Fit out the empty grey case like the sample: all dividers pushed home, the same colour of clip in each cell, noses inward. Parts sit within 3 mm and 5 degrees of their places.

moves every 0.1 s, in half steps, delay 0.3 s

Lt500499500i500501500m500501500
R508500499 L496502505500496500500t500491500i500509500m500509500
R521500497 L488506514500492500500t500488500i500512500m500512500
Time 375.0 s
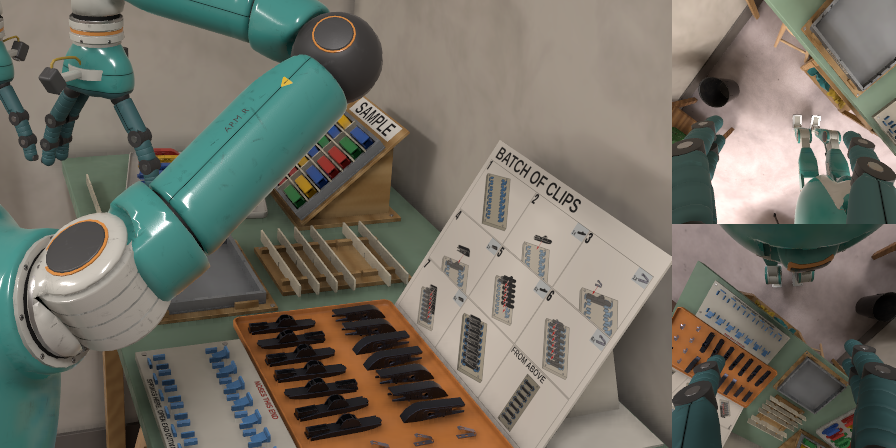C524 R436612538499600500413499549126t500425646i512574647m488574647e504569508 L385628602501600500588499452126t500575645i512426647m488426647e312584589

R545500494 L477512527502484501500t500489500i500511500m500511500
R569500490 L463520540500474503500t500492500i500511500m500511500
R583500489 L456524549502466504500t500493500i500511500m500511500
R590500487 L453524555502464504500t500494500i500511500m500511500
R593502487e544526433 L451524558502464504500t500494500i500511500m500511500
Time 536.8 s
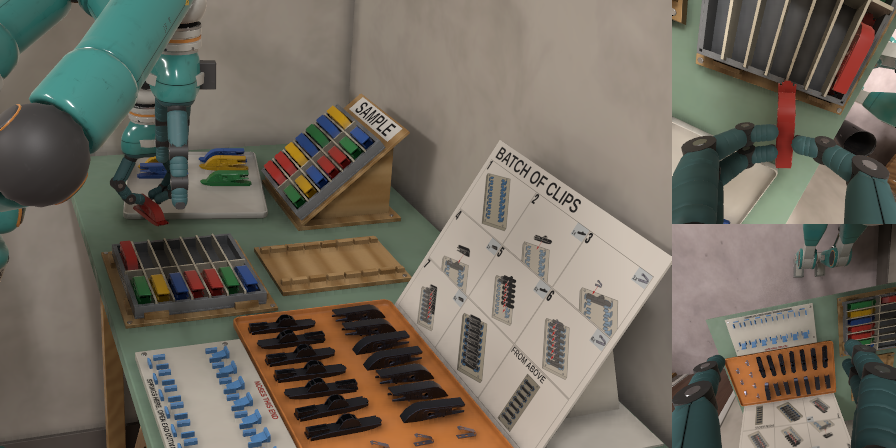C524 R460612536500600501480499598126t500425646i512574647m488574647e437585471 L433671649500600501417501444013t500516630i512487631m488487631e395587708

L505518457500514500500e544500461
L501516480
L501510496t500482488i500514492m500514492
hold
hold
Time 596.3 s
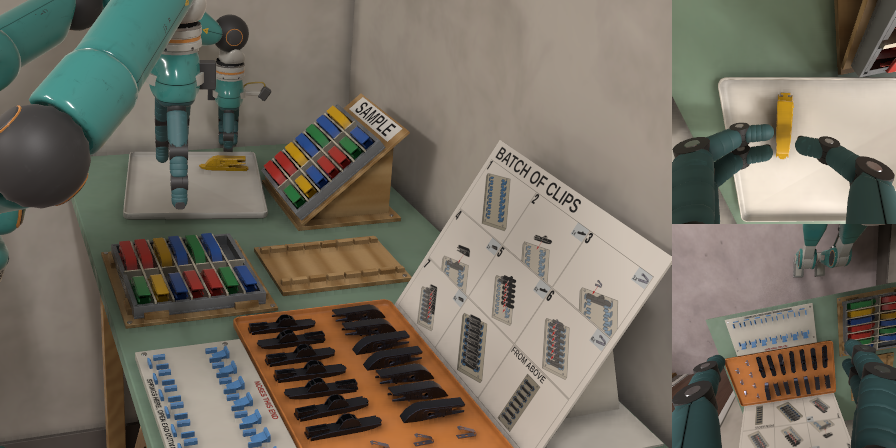C524 R460612535500600501480499598126t500425646i512574647m488574647e437585471 L458677744500600500509500400020t500520629i512482630m488482631e391602714

L500524500
L500518500
L500512500
L500506500
L500502500
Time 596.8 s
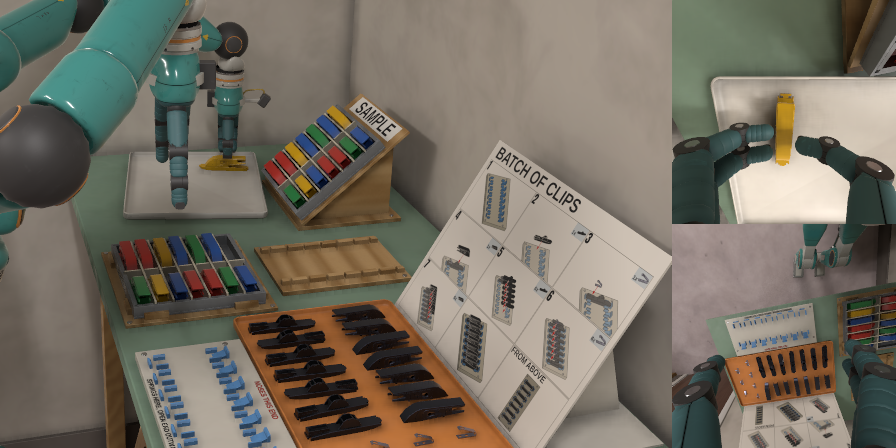C524 R460612535500600501480499598126t500425646i512574647m488574647e437585471 L458681744500600500509500400020t500520629i512482630m488482631e392603714

hold
hold
Lt500495500i500505500m500505500
hold
Li500505500m500505500
Lt500501500i500500499m500500499
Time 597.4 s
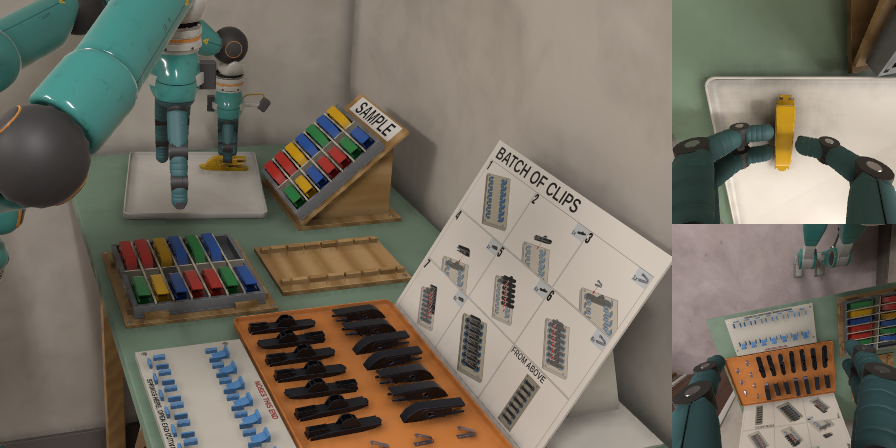C524 R460612535500600501480499598126t500425646i512574647m488574647e437585471 L458683744500600500509500400020t500519629i512482630m488482631e392604714

Lt500498498i500502498m500502498
Lt500497498i500503498m500503498
L500496500i500503499
L500488500i500502500m500502500
L501472498t500497499i500502500
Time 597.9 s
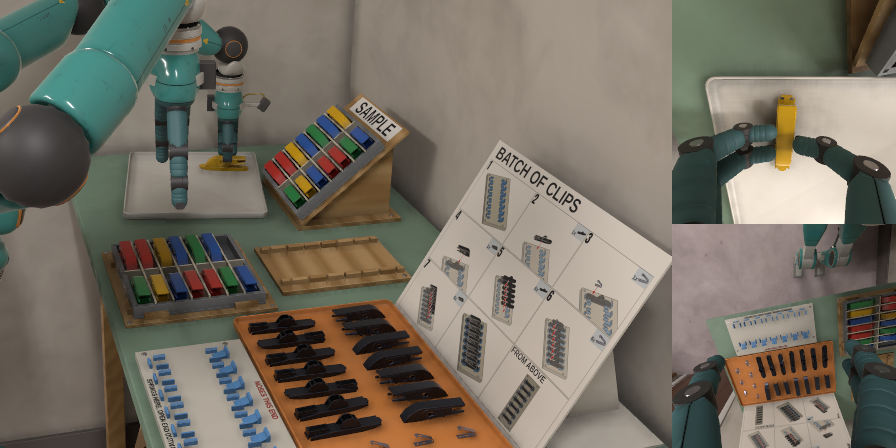C524 R460612535500600501480499598126t500425646i512574647m488574647e437585471 L458683744500600500509500400014t500517629i512485630m488485630e392604714

L501458496500498500500t500496498i500503499m500503499
L500454482500490500500t500495498i500504499e488472498
L504462459500480500500m500504498
L505476433500468500500t500494497i500505498m500505498
L507490411502456501500i500506497
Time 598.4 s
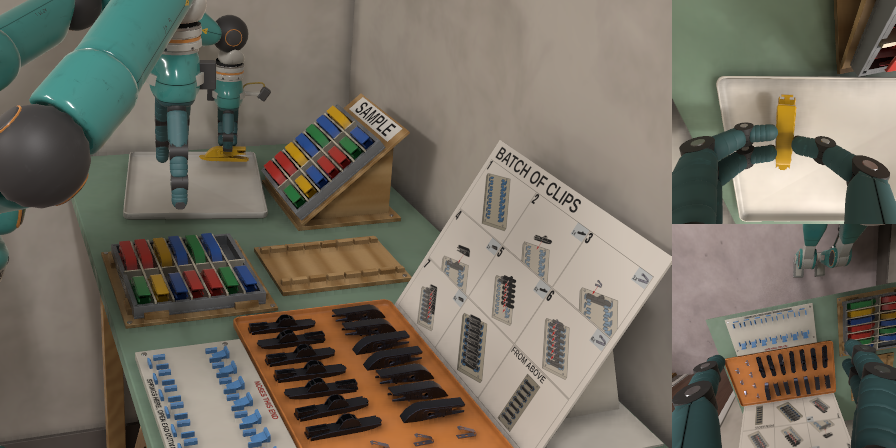C524 R460612535500600501480499598126t500425646i512574647m488574647e437585471 L458676743500600500510500401013t500516629i512486630m488486630e391602714

L509496397500448500500t500493496m500506498
L510498393499446502500
L509498394499446502500
L508498392500446500500t500491495i500508496m500507496e516484490
L507498393500446500500e522482487
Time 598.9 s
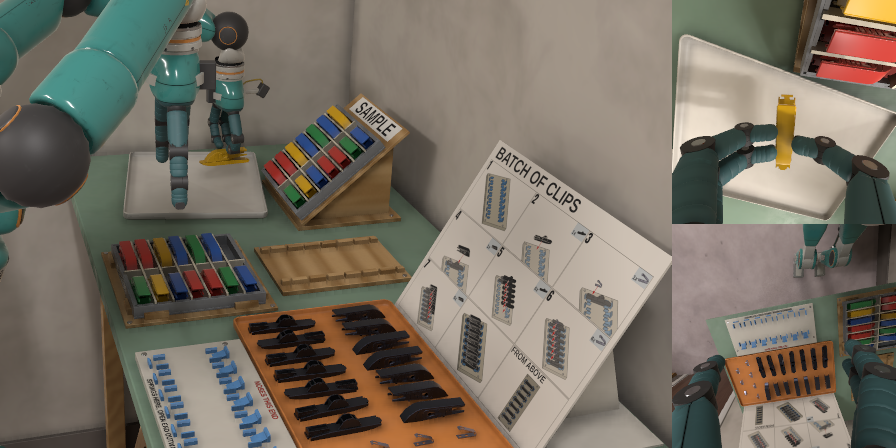C524 R460612535500600501480499598126t500425646i512574647m488574647e437585471 L460671721500600500546500411013t500516629i512486631m488486631e387596714

L510498393499446502500e530484483
L509500394499446502500t500490494i500509496m500508496
L510498393498446499500
L508500392498446499500t500489493i500510495m500509495
L507500393499446502500
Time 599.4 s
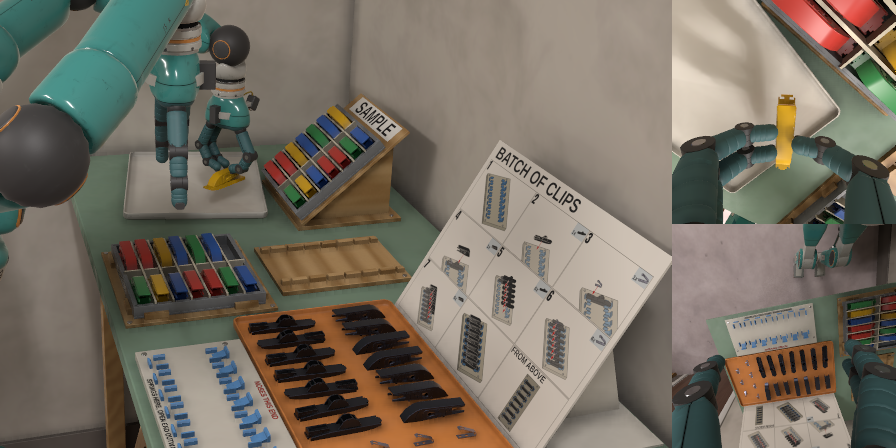C524 R460612535500600501480499598126t500425646i512574647m488574647e437585471 L462671692500600500583500444013t500516630i512486631m488486631e392592711

L509498394499446502500t500488492m500510495e554484462
L509498394500446500500e555478454
L507500396500446500500t500487492i500511494m500511495e556480450
L509500397500448500500
L507504411500456500500t500486491i500512493m500511494
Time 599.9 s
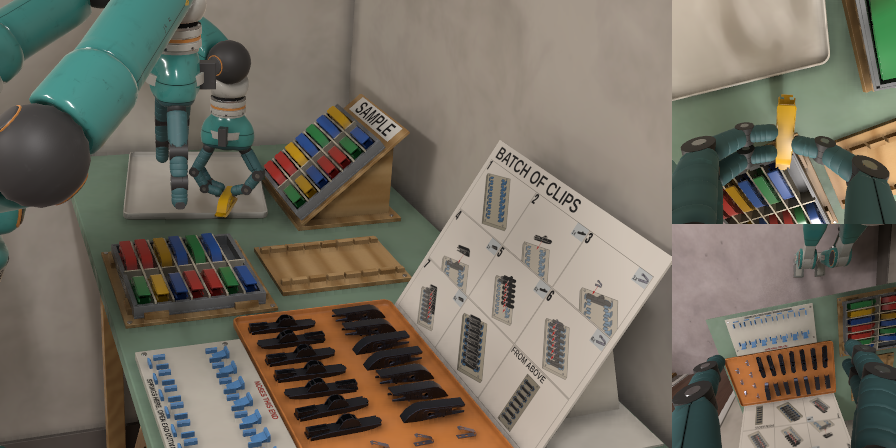C524 R460612535500600501480499598126t500425646i512574647m488574647e437585471 L465671662500600500600500491013t500516630i512486631m488486631e404589704

L505514433500466500500
L504516461497478500500t500485490i500513493m500512493
L501516483
L500512497t500484489m500513493
hold
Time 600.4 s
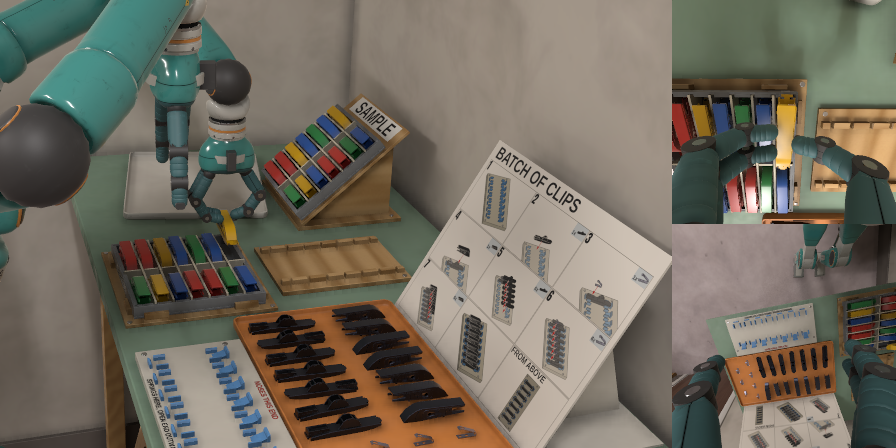C524 R460612535500600501480499598126t500425646i512574647m488574647e437585471 L466672639500600500595500530013t500516630i512486631m488486631e418586691

Lt500483488i500514492
hold
Lt500482487i500515491m500514492
L500502500
L501504498501500498500
L501508498
L501510498
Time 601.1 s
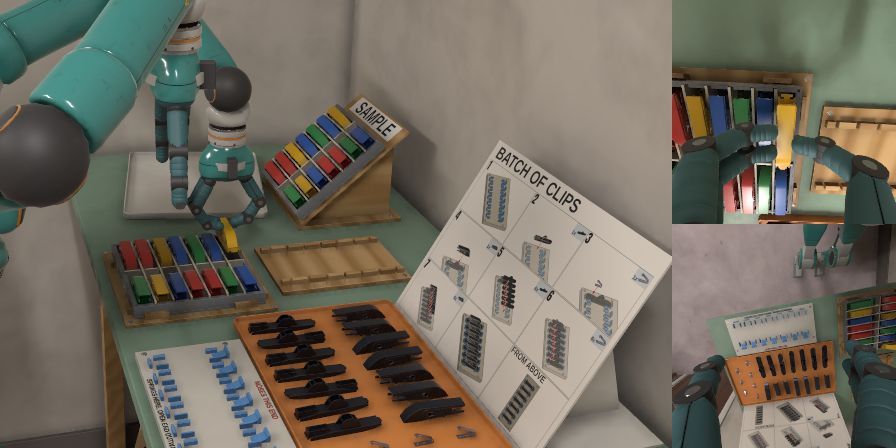C524 R460612535500600501480499598126t500425646i512574647m488574647e437585471 L466674638500600499595500532013t500516630i512486631m488486631e420587690

L500514497
L500518497
L500518500
L500514500
L500508500
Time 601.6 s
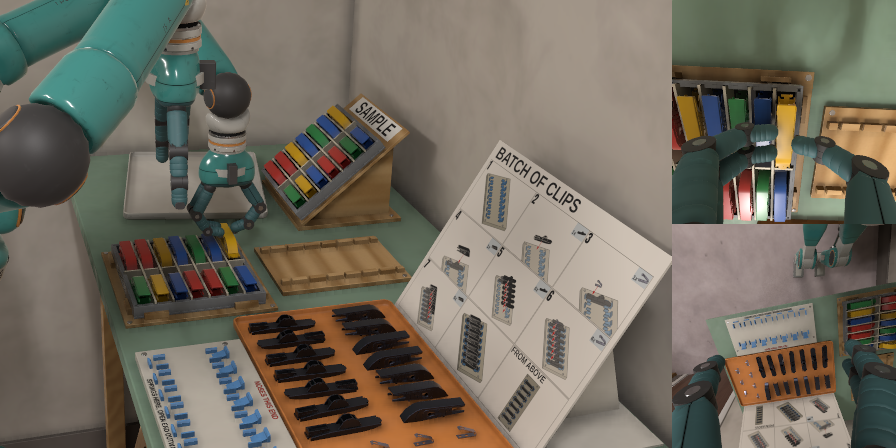C524 R460612535500600501480499598126t500425646i512574647m488574647e437585471 L467677638501600500595499532012t500516630i512486631m488486631e421588689

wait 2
L500500500
hold
Lt500490494i500508496m500508496
Lt500500499i500501500m500501500
Lt500502500i500499500m500498500
Lt500503500i500497500m500497500
